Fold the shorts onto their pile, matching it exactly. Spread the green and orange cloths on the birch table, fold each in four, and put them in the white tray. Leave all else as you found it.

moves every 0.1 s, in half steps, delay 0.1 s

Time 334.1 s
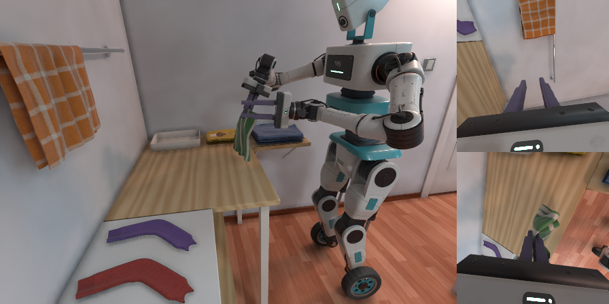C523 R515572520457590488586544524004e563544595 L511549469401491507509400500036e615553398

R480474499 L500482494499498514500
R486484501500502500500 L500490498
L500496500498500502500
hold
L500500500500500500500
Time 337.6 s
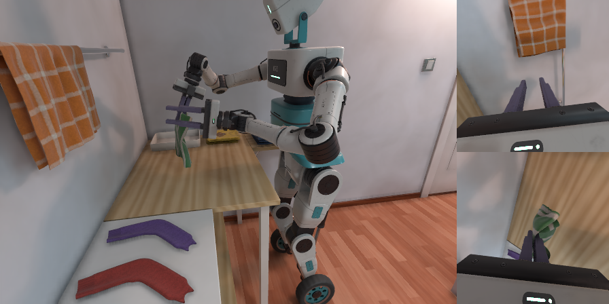C523 R443568500458590486585544529004e488540575 L446546448401483500517401503036e556554386

hold
hold
hold
hold
hold
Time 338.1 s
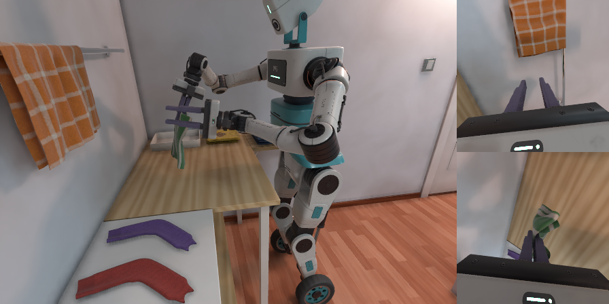C523 R443568500458590486585544529004e488540575 L446545448401483500517401503036e555554386

hold
hold
hold
hold
hold
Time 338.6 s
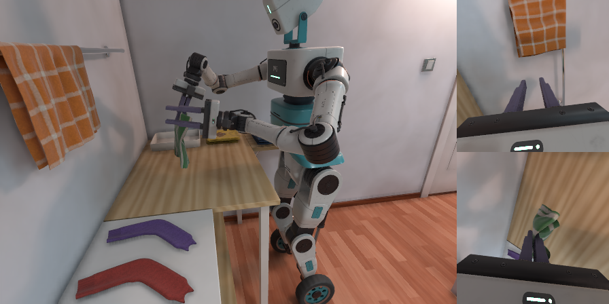C523 R443568500458590486585544529004e488540575 L446545448401483500517401503036e555554386

hold
hold
hold
hold
hold
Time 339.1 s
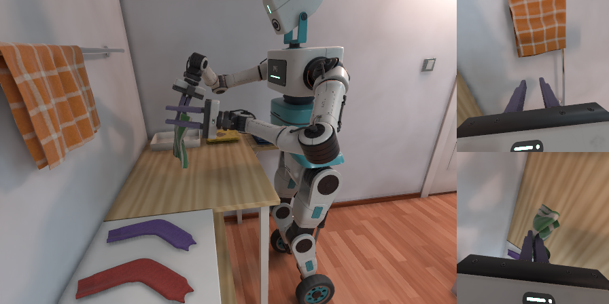C523 R443568500458590486585544529004e488540575 L446545448401483500517401503036e555554386

hold
hold
hold
hold
hold
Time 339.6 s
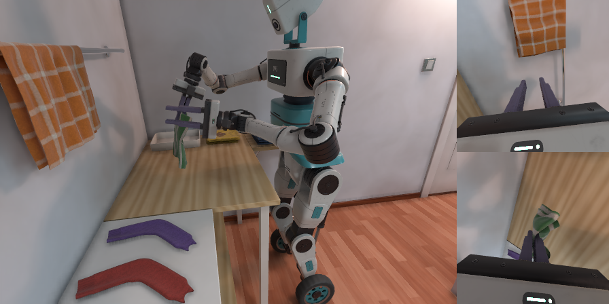C523 R443568500458590486585544529004e488540575 L446545448401483500517401503036e555554386

hold
hold
hold
hold
hold
